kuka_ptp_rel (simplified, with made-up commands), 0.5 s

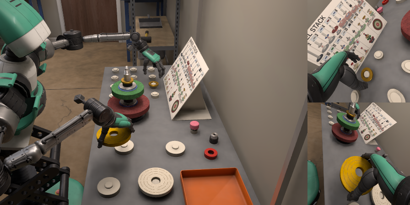R joints 133 95 -115 132 103 -60 -2, 404 -233 911, -12 13 -98, 76 65 -1, 96, tips 15 -21 118, 22 116 118, 4 113 121, -13 109 121, -28 105 102. L joints 93 54 -76 68 100 -58 -30, 672 321 869, 3 0 -100, -79 61 -2, 80, tips 15 0 124, 24 -94 126, 6 -94 126, -10 -41 66, -21 -39 60. Torso joints 168. Base. Camera 371 -1066 1574, 18 83 -53, 98 -21 0

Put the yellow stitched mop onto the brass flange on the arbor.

R: PTP_REL {A1 5.28, A2 -23.42, A3 2.66, A4 -3.75, A5 0.29, A6 4.44, A7 22.12}
R: SET_thumb({thumb_x -0.1, thumb_y 2.3, thumb_z -0.1})
R: SET_index({index_x 0.0, index_y -1.0, index_z 0.0})
R: SET_middle({middle_x 0.1, middle_y -1.1, middle_z 0.3})
R: SET_ring({ring_x 0.2, ring_y 0.9, ring_z -0.6})
L: PTP_REL {A1 -0.09, A2 0.01, A3 -0.02, A4 0.01, A5 0.01, A6 0.07, A7 -0.02}
L: GRIP(80.0)
